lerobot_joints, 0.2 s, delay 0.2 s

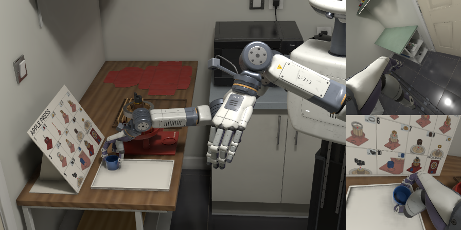R joints -17 37 46 80 20 -57 59, 317 -769 39, 34 0 -94, 0 -100 0, 54, tips 15 12 124, 24 81 125, 6 81 125, -10 40 66, -21 39 60. L joints 102 1 -69 68 59 -98 61, 621 -71 478, 0 0 -100, -100 0 0, 96, tips 15 12 123, 21 -106 124, 4 -106 125, -13 -107 122, -28 -104 102. Torso joints 780. Base. Camera 1439 403 1059, -71 -54 -46, -59 81 -4
{"right_j1.pos": -17.0, "right_j2.pos": 37.4, "right_j3.pos": 46.0, "right_j4.pos": 80.3, "right_j5.pos": 19.7, "right_j6.pos": -57.5, "right_j7.pos": 59.3, "right_grip.pos": 56, "right_thumb_x.pos": 15.0, "right_thumb_y.pos": 12.0, "right_thumb_z.pos": 124.4, "right_index_x.pos": 23.7, "right_index_y.pos": 80.6, "right_index_z.pos": 125.4, "right_middle_x.pos": 6.4, "right_middle_y.pos": 80.9, "right_middle_z.pos": 125.0, "right_ring_x.pos": -9.9, "right_ring_y.pos": 40.0, "right_ring_z.pos": 66.2, "right_little_x.pos": -21.1, "right_little_y.pos": 38.8, "right_little_z.pos": 59.7, "left_j1.pos": 102.4, "left_j2.pos": 0.9, "left_j3.pos": -69.0, "left_j4.pos": 68.3, "left_j5.pos": 59.4, "left_j6.pos": -98.2, "left_j7.pos": 60.5, "left_grip.pos": 100, "left_thumb_x.pos": 15.1, "left_thumb_y.pos": 12.0, "left_thumb_z.pos": 123.1, "left_index_x.pos": 21.1, "left_index_y.pos": -105.7, "left_index_z.pos": 124.2, "left_middle_x.pos": 4.0, "left_middle_y.pos": -106.2, "left_middle_z.pos": 125.3, "left_ring_x.pos": -12.5, "left_ring_y.pos": -106.9, "left_ring_z.pos": 121.5, "left_little_x.pos": -28.1, "left_little_y.pos": -104.4, "left_little_z.pos": 102.2, "t1.pos": 780.4, "forward.pos": 0.0, "left.pos": 0.0, "turn_left.pos": 0.0}

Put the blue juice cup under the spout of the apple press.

{"right_j1.pos": -17.0, "right_j2.pos": 37.4, "right_j3.pos": 46.0, "right_j4.pos": 80.3, "right_j5.pos": 19.7, "right_j6.pos": -57.5, "right_j7.pos": 59.3, "right_grip.pos": 34, "right_thumb_x.pos": 16.0, "right_thumb_y.pos": 28.9, "right_thumb_z.pos": 122.6, "right_index_x.pos": 22.9, "right_index_y.pos": 71.6, "right_index_z.pos": 124.5, "right_middle_x.pos": 6.5, "right_middle_y.pos": 72.0, "right_middle_z.pos": 124.2, "right_ring_x.pos": -9.9, "right_ring_y.pos": 40.0, "right_ring_z.pos": 63.2, "right_little_x.pos": -20.2, "right_little_y.pos": 38.8, "right_little_z.pos": 56.6, "left_j1.pos": 102.4, "left_j2.pos": 0.9, "left_j3.pos": -69.0, "left_j4.pos": 68.3, "left_j5.pos": 59.4, "left_j6.pos": -98.2, "left_j7.pos": 60.5, "left_grip.pos": 100, "left_thumb_x.pos": 15.1, "left_thumb_y.pos": 12.0, "left_thumb_z.pos": 123.1, "left_index_x.pos": 21.1, "left_index_y.pos": -105.7, "left_index_z.pos": 124.2, "left_middle_x.pos": 4.0, "left_middle_y.pos": -106.2, "left_middle_z.pos": 125.3, "left_ring_x.pos": -12.5, "left_ring_y.pos": -106.9, "left_ring_z.pos": 121.6, "left_little_x.pos": -28.1, "left_little_y.pos": -104.4, "left_little_z.pos": 102.2, "t1.pos": 780.4, "forward.pos": 0.0, "left.pos": 0.0, "turn_left.pos": 0.0}
